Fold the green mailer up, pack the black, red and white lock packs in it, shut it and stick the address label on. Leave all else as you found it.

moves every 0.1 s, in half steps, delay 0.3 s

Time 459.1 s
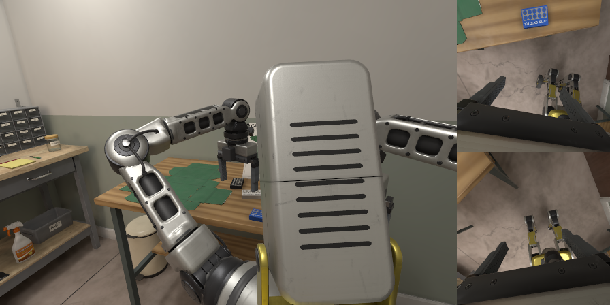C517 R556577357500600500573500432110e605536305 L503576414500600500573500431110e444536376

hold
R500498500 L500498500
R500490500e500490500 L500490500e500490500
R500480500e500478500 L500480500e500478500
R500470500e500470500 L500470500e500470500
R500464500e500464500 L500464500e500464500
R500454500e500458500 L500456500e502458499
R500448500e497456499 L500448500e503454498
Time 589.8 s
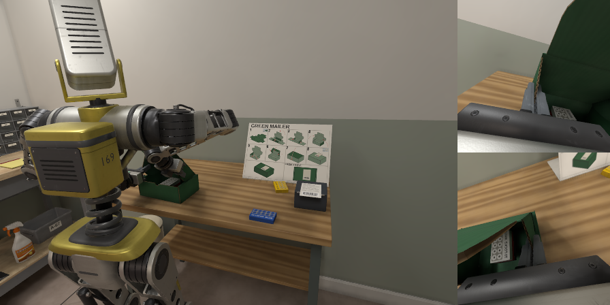C517 R445600498531569565590501457005e495541478 L400597523541492591591498459002e310575473

hold
R499498498499498498500
R498490489488490493500
R496482479481480489500e504470502
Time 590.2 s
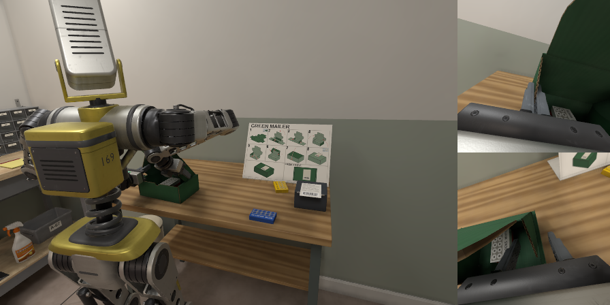C517 R445600498530570565590501457057e495541478 L400597523541492591591499459002e310575473

R493480474477476486500e500462504
R493480474476476485500e496462505
R494478475476476485500e492448505 Le500500500
R497478476476476485500e495444503
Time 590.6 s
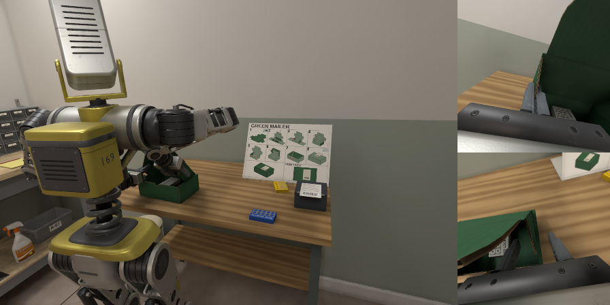C517 R444598495529573562593494464057e495537478 L400597523541492591591498459002e310575473

R499478479477476486500e503456498
R502480485475476487500
R506476491477476491500
R511472498481474496500
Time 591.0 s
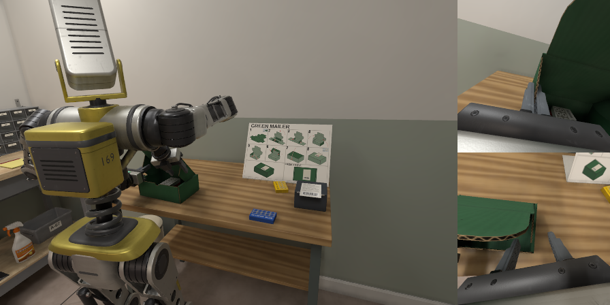C517 R443593490527580553596478485057e494527479 L400597523541492591591499459002e310575473

R520468513481470503500
R531466526481470507500e587484439
R536466534482470509500
R537466536483468511500
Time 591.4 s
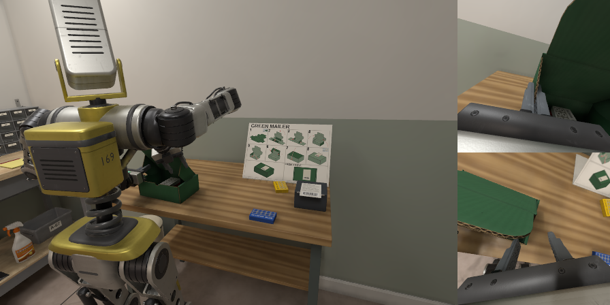C517 R444588487523586545595470508057e499520476 L400597523541492591591499459002e310575473

R538464537483468511500
R537466536483468511500
R528468537483468511500
R516470532484470508500
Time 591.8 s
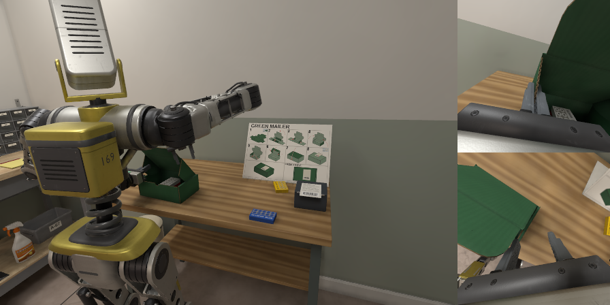C517 R451580494508593536592480534057e517517462 L400597523541492591591499459002e310575473

R495476529485468503500
R471484526486466497500
R445492521486466493500
R426496519489468490500
